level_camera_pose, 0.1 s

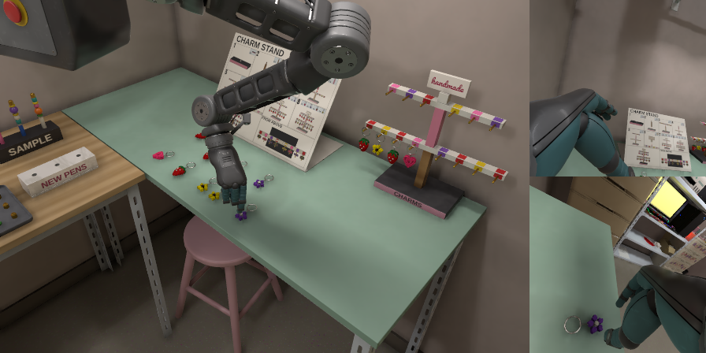R -68 665 764, 0 100 1, 35 1 -94, 23, tips 15 20 124, 15 74 125, 6 43 74, -10 40 66. L -542 396 1118, 83 52 -21, -45 38 -81, 96, tips 15 12 123, 21 -106 124, 4 -106 125, -13 -107 122. Base. Camera 724, 0 61 79, 100 0 0
R483666441500600501535501406023t500500500i500500500m500500500r500500500 L364599529583552479455538419096t500500500i500500500m500500500r500500500 B500500500

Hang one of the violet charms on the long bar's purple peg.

R484669442500600501535501406023t500499500 L365599529
